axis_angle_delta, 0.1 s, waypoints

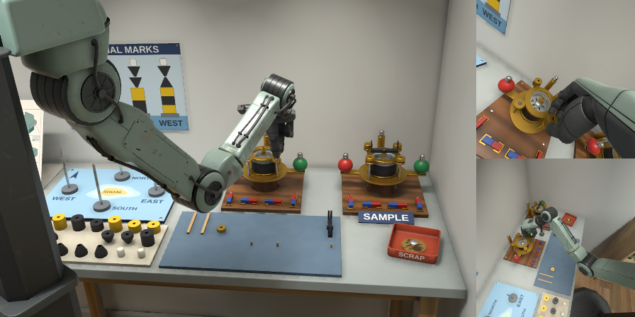R 745 89 161, 0 0 -100, 85 52 0, 16, tips 19 36 148, 31 72 150, 8 71 150, -14 52 67. Base. Camera -397 -781 878, 66 59 -46, 64 -76 -6

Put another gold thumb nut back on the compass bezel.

position: 0.0 0.1 -0.8; rotation: 0.12 0.90 -0.42 0.4; gripper: 0.2; thumb: 0.1 1.1 -0.3; index: -0.1 -0.5 -0.1; middle: 0.0 -0.5 -0.2; ring: 0.0 0.0 0.0
base: 0.0 0.0 0.0
